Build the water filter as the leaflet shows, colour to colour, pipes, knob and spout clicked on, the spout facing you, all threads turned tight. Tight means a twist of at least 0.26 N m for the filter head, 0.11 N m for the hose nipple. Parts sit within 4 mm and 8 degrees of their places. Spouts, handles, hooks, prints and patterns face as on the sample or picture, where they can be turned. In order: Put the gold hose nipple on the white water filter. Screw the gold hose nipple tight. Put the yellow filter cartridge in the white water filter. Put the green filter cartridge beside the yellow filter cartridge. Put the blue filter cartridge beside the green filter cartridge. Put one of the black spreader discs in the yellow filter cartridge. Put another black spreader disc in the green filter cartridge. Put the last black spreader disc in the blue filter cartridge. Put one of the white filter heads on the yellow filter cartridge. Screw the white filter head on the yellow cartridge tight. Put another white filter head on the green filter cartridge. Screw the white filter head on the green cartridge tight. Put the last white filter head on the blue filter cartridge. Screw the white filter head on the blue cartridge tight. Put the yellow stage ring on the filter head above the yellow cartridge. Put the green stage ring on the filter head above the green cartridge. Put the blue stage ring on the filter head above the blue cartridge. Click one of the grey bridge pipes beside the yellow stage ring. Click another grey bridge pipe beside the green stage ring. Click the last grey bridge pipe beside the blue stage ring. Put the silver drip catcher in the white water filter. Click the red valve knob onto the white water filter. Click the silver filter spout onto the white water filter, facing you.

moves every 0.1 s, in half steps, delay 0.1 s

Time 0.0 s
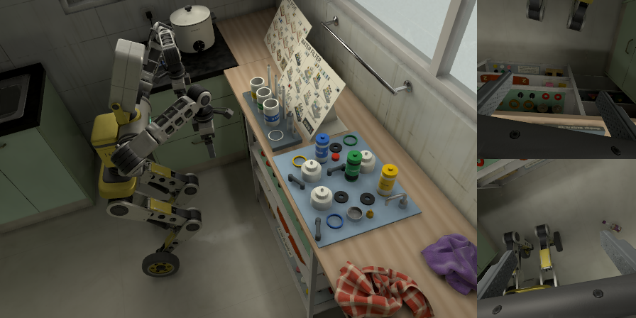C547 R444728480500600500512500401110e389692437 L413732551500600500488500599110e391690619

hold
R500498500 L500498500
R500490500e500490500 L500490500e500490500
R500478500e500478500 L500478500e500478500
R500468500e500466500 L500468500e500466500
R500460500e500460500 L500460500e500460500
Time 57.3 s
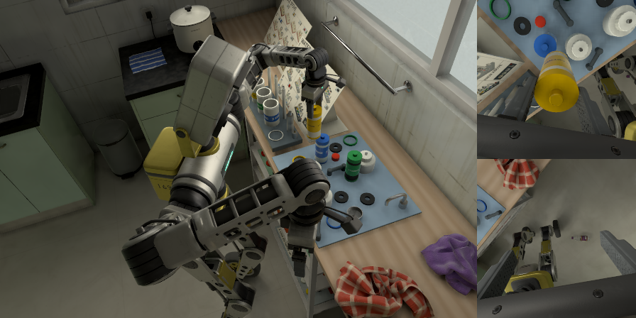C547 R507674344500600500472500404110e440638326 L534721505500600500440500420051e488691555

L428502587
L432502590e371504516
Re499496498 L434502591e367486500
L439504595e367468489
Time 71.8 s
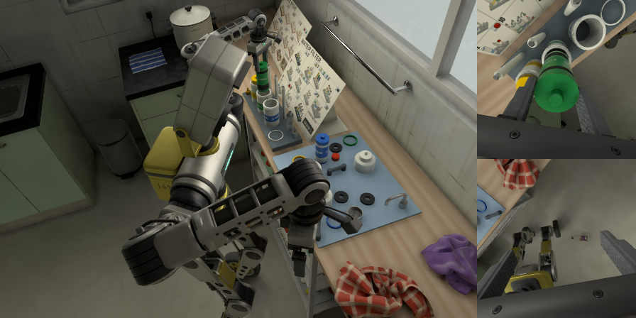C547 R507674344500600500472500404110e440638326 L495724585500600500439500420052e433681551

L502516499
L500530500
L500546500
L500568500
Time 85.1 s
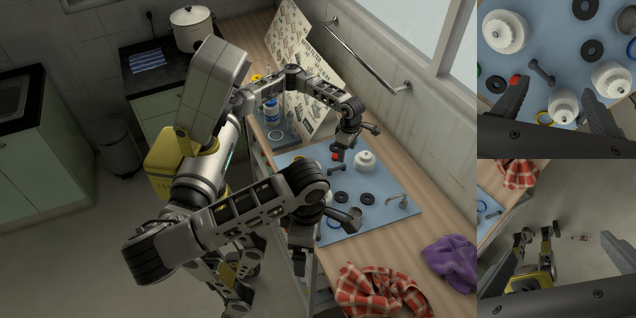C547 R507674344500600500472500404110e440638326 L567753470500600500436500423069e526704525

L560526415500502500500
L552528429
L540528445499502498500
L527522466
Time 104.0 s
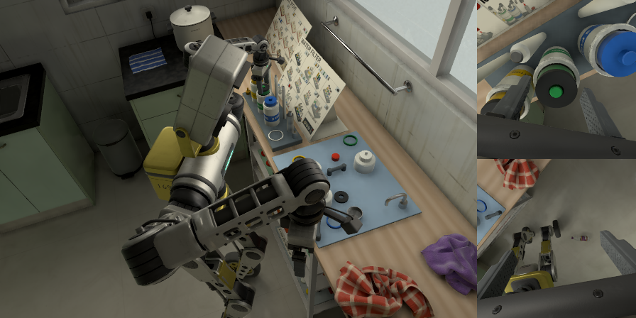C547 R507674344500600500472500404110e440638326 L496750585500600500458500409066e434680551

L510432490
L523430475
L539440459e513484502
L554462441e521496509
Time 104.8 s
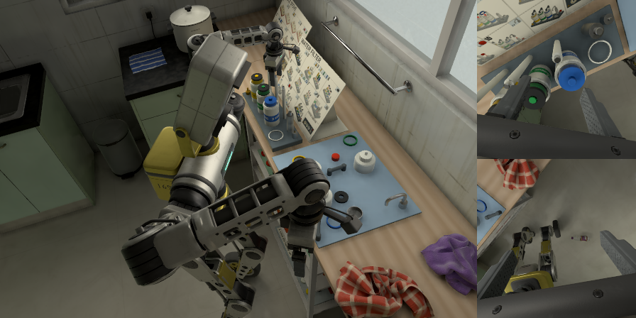C547 R507674344500600500472500404110e440638326 L511731567500600500458500409066e441674552

L566512409
L561518410
L558524409e569524516
L556528405
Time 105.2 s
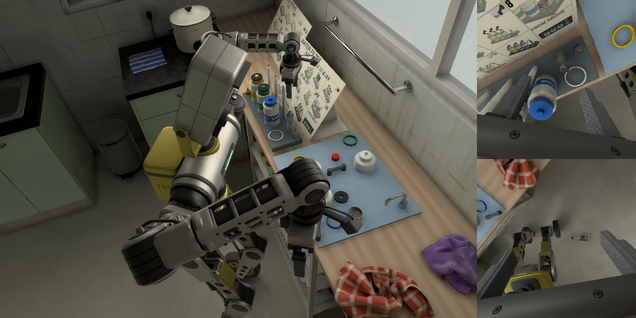C547 R507674344500600500472500404110e440638326 L526734548500600500458500409066e454675556

L554530405
L551530404
L548528403
L545528401
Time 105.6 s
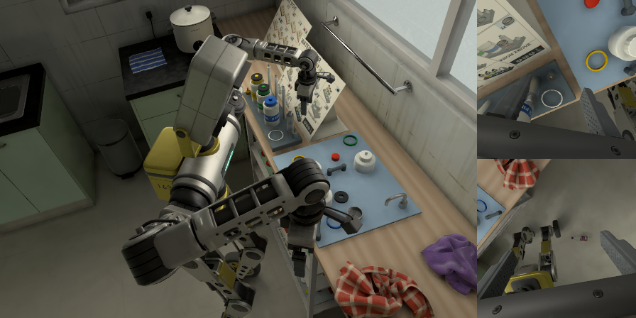C547 R507674344500600500472500404110e440638327 L538741524500600500458500409066e477685557

L544530399
L541530398
L538530398
L534528398e589550451
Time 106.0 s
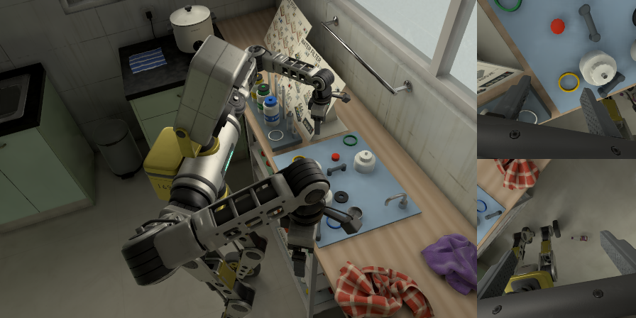C547 R507674344500600500472500404110e440638327 L547747502500600500458500409066e498698551

L533528396
L530528395
L525532396
L523532395
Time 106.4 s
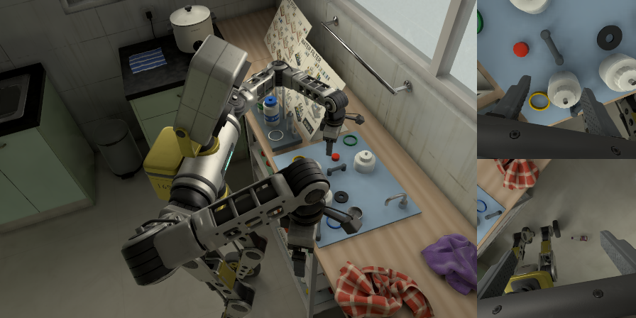C547 R507674344500600500472500404110e440638326 L554754479500600500458500409066e516708536

L522532398
L518532411
L512532429
L505528453
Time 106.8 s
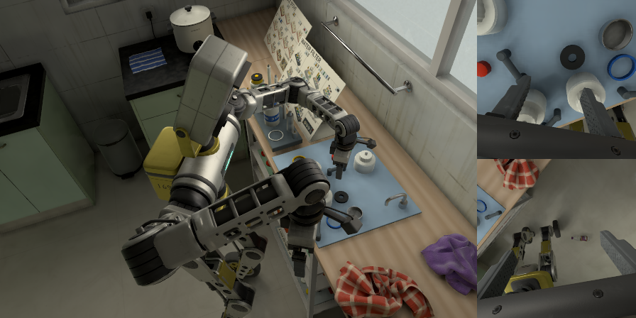C547 R507674344500600500472500404110e440638326 L558760461500600501458500409066e525713524

L502522476
L501512490
hold
L500500500
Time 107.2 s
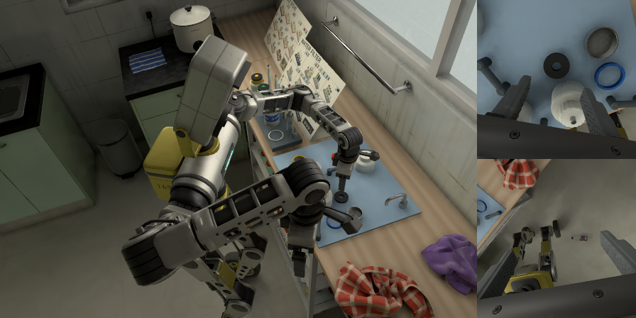C547 R507674344500600500472500404110e440638326 L559765454500600500458500409066e527716518

hold
L500502500
L500512500
L498526501
L498552501
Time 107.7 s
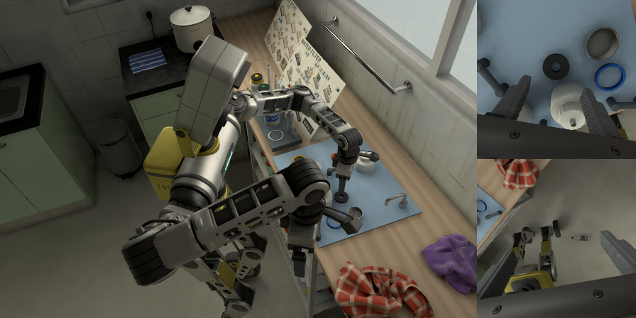C547 R507674344500600500472500404110e440638326 L559768454500600500458500409066e527717518

L499574503
L500582500
L500578500
L500558500
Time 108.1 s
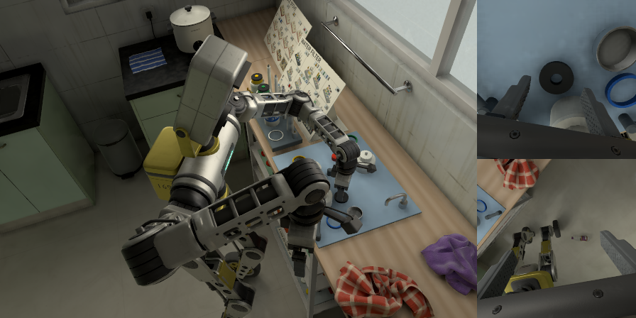C547 R507674344500600500472500404110e440638326 L559784454500600500458500409066e525723517

L500534500
L500514500
hold
hold
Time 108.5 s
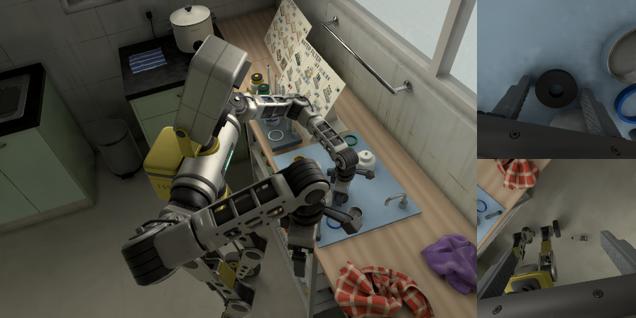C547 R507674344500600500472500404110e440638326 L559789454500600500458500409066e524725516

L500500500500500500478
hold
hold
hold
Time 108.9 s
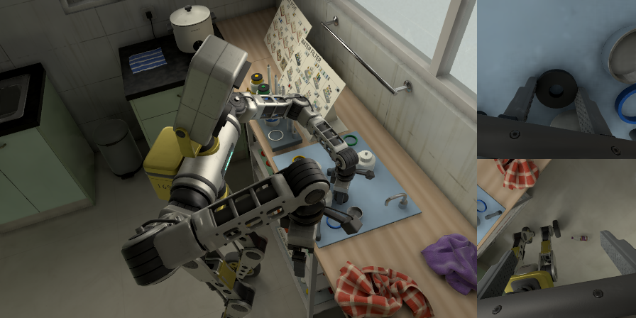C547 R507674344500600500472500404110e440638326 L559789454500600500458500409050e524725516

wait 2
L500488500
L500472500
L502448499
L499430503
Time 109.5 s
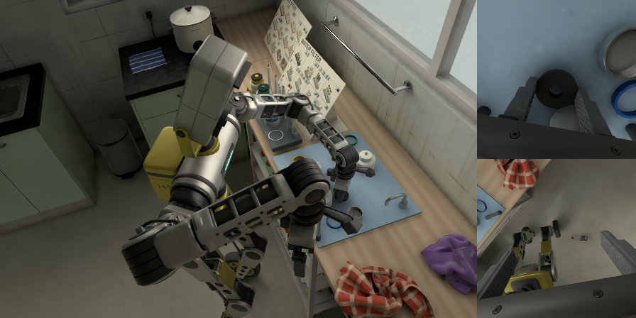C547 R507674344500600500472500404110e440638326 L559783454500600500458500409050e525723517

L496418514500498500500
L494416529500494500500
L490430552500492500500
L485446571498488501500
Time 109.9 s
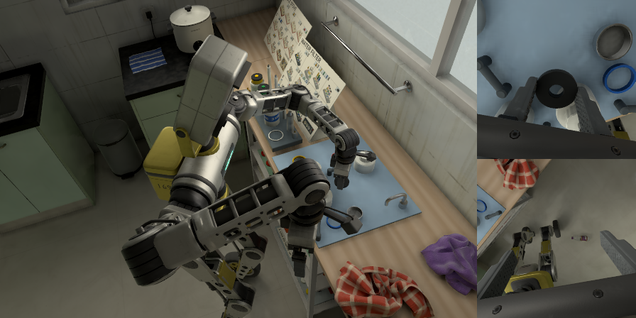C547 R507674344500600500472500404110e440638326 L558767458501600500460500408050e525718521

L477458589499486503500
L472466599501484502500
L468470601501484502500
L467472600500484500500
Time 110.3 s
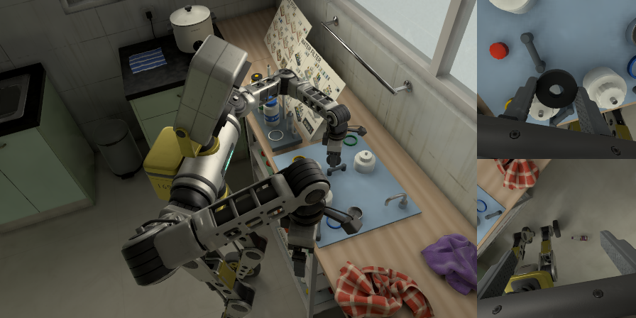C547 R507674344500600500472500404110e440638326 L552758481500600500472500404050e511707541

L465472601500484500500
L463470600501482502500
L459470597501482502500
L455470595500484500500
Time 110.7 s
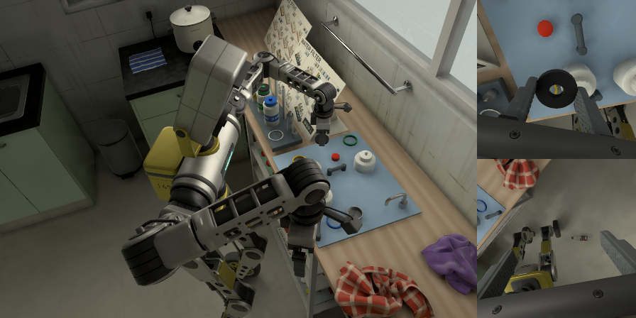C547 R507674344500600500472500404110e440638326 L544751502500600500485500401050e493694553

L452470594500484500500
L451470595500484500500e396434516
L448470594501484502500e396444507
L444470592501484502500e401452497
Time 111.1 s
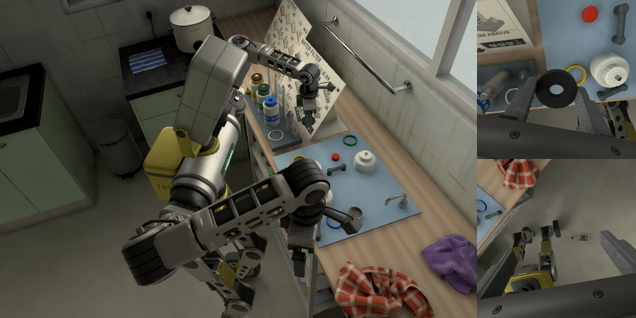C547 R507674344500600500472500404110e440638326 L533745523500600499497499400050e470680557

L443470590501482502500e404458490
L442470588500482500500e408464484
L439472586502484499500e414470478
L435476583503484501500e422480476
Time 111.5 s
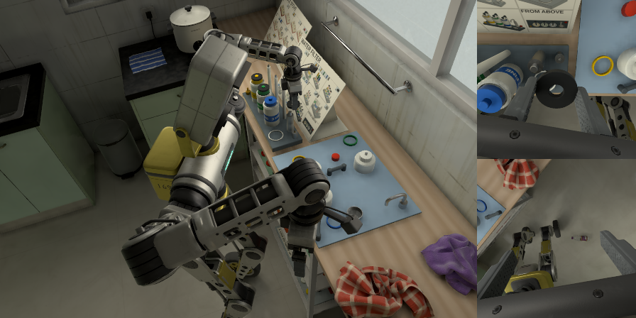C547 R507674344500600500472500404110e440638326 L522739540501600499508499400050e455673555

L435490579501482502500
L437506575500484500500
L445520564500486500500
L454530552501488502500
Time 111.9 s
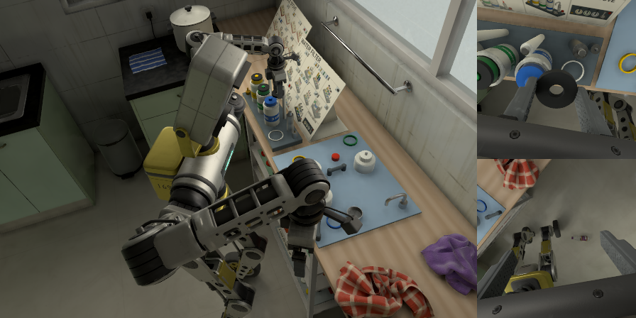C547 R507674344500600500472500404110e440638326 L507739558501600499522499402050e437669549

L468528537501492502500
L481520523500496500500
L490510510
hold
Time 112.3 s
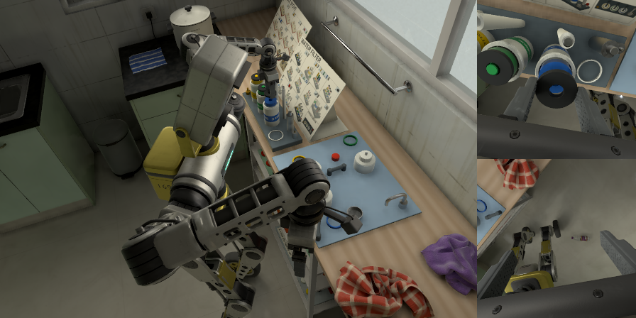C547 R507674344500600500472500404110e440638326 L502743564500600499526499403050e434670548

hold
hold
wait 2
L500510500
L500520500
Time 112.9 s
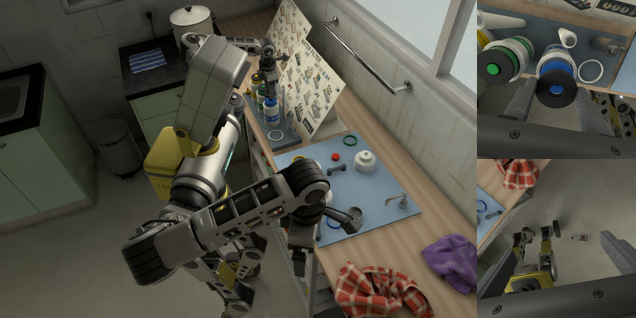C547 R507674344500600500472500404110e440638326 L502744564500600500525499403050e434670548

L502528499
L502530499e506510506
L500524500e503512505
L500516500
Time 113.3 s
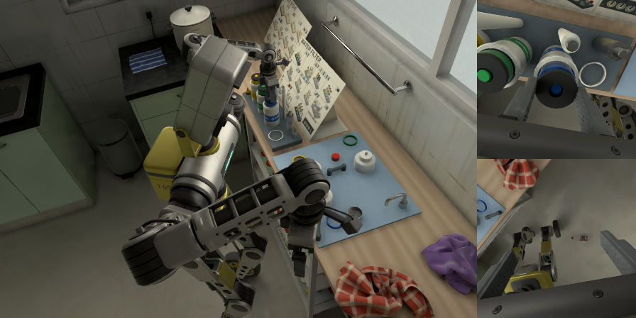C547 R507674344500600500472500404110e440638326 L502750564500600499525499403050e435672549

hold
L500502500
hold
hold
L500500500500500500516
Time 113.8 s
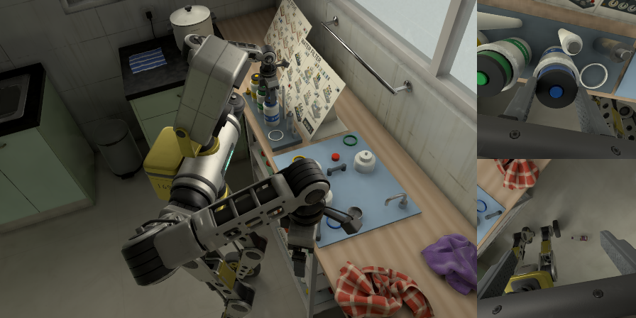C547 R507674344500600500472500404110e440638326 L502751564500600499525499403050e435672549

hold
hold
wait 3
L502490499500496500500
L504480495500492500500
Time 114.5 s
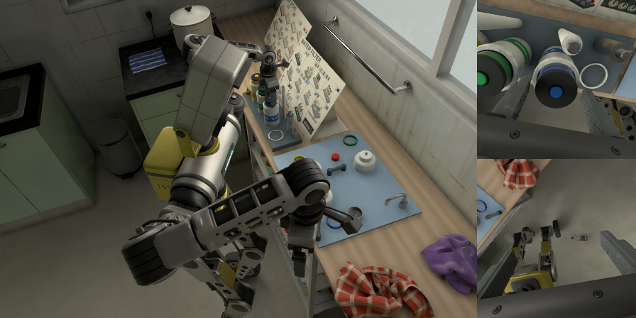C547 R507674344500600500472500404110e440638326 L502751563500600499526499403066e435672549

L514474485500488500500
L528470472500482500500
L547476457500474500500
L559486443500468500500e548500519
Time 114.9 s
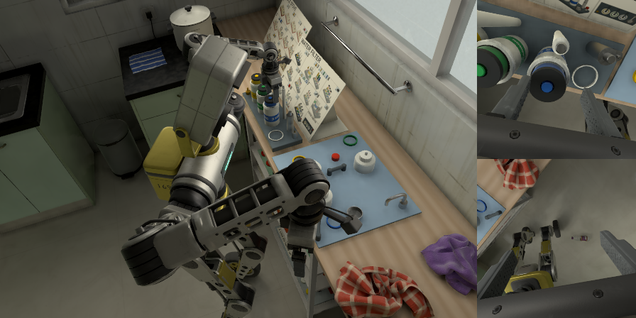C547 R507674344500600500472500404110e440638326 L506745559500600500537500407066e439670550

L567500432500464500500e560508523
L566512425500464500500e568512523
L561520421500464500500e572516521
L557524419500462500500e575524519
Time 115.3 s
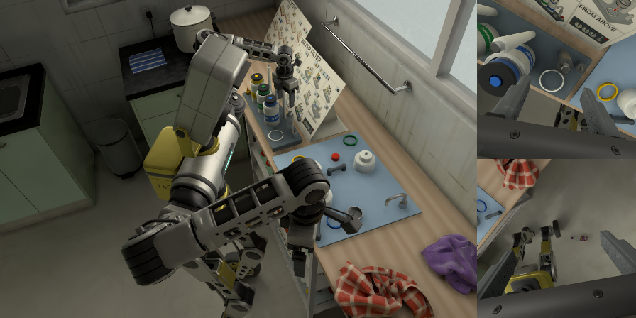C547 R507674344500600500472500404110e440638326 L519745546500600500557500418066e450671554

L550528418500462500500
L544528415499462498500
L536528410499462498500
L528528408498464501500
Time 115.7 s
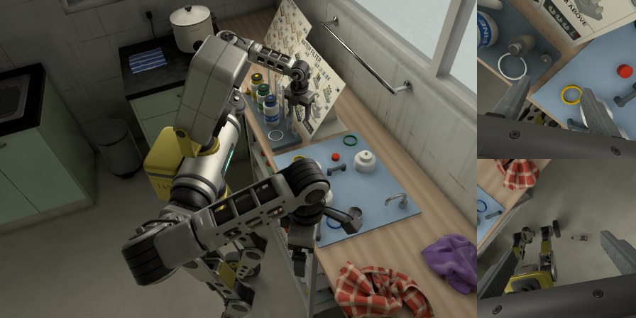C547 R507674344500600500472500404110e440638326 L531752526500600500579500439066e471679557

L521528405498464501500
L515528401499462498500
L510526400499462498500
L506526402500464500500
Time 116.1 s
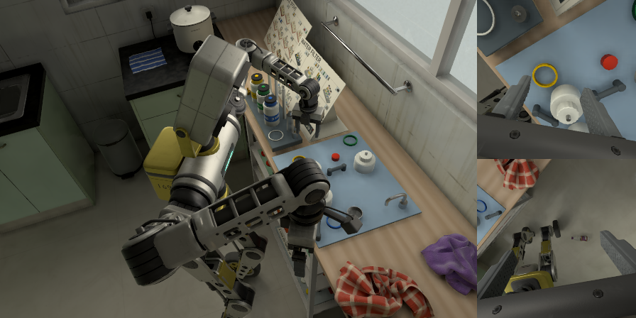C547 R507674344500600500472500404110e440638326 L535758505500600500593500463066e488691555

L502524411500468500500
L501520426500472500500
L500512447500480500500
L498508469500488500500
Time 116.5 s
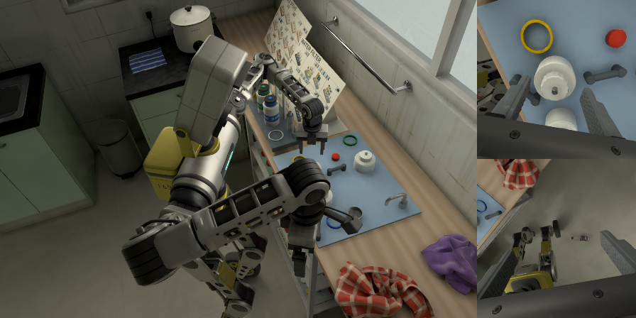C547 R507674344500600500472500404110e440638326 L535762487500600500599500484066e501702549

L498504485
hold
hold
hold
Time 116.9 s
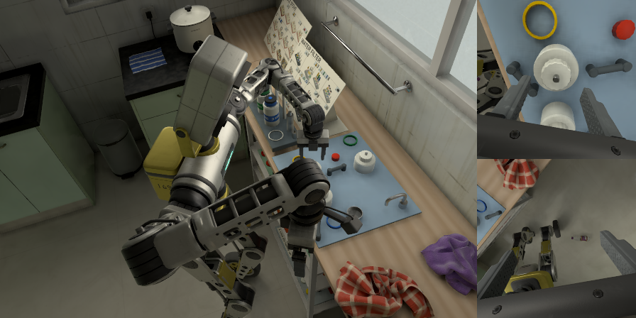C547 R507674344500600500472500404110e440638326 L535763484500600501599500488066e502704548

L501512502
L499526503
L499542503
L498554501
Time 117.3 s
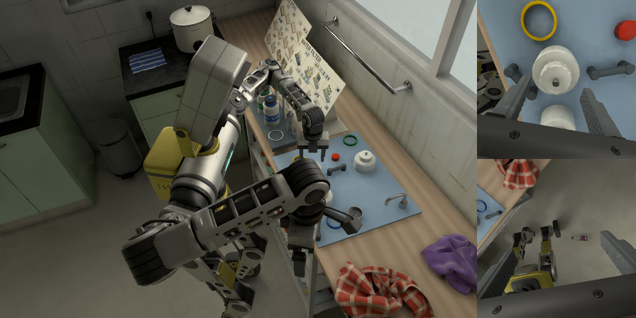C547 R507674344500600500472500404110e440638326 L535768484500600500599500488066e502705548

L500546500
L500532500e503502498
L500516500
hold
